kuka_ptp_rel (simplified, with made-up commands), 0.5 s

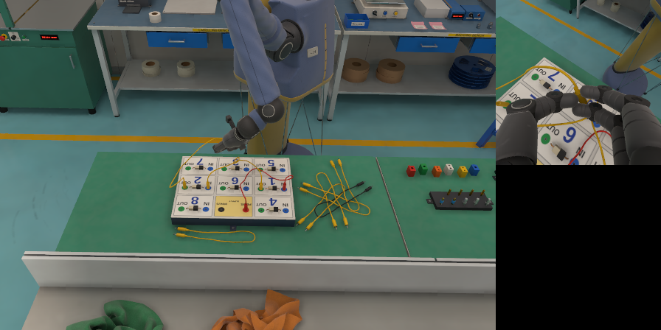R joints -12 137 -33 111 -73 48 14, 275 -738 164, -60 16 -79, 23 97 2, 0, tips 0 -11 158, 15 12 160, -15 1 156. Torso joints 555. Base. Camera 1166 -1551 1194, -50 53 -68, 71 70 2

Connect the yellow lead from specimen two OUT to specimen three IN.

PTP_REL {A1 -4.58, A2 -4.02, A3 6.19, A4 4.58, A5 3.17, A6 -2.45, A7 33.05}
SET_base({forward 0.1, left 0.0, turn_left -0.04})
